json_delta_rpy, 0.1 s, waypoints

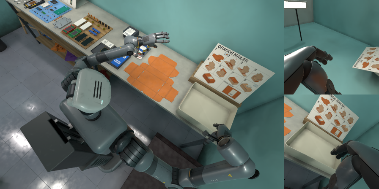R 421 -449 1108, 0 0 -100, 100 0 0, 96, tips 17 -13 122, 29 106 123, 6 107 125, -18 107 121. L 688 145 1129, 83 -39 -40, -15 53 -83, 96, tips 17 13 122, 29 -106 123, 6 -107 125, -18 -107 121. Base. Camera 40 -229 1775, 37 25 -89, 71 -70 10

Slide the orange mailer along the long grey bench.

{"right": {"position": {"x": -0.1, "y": -0.1, "z": -0.2}, "thumb": {"thumb_x": 0.0, "thumb_y": 0.1, "thumb_z": 0.0}}, "left": {"position": {"x": -21.5, "y": 27.3, "z": -72.7}, "rotation": {"roll": 5.4, "pitch": 22.1, "yaw": -0.3}, "thumb": {"thumb_x": -0.1, "thumb_y": -0.1, "thumb_z": 0.0}, "ring": {"ring_x": 0.0, "ring_y": -0.1, "ring_z": 0.0}}, "base": {"forward": 0.2, "left": 0.0, "turn_left": 0.0}}
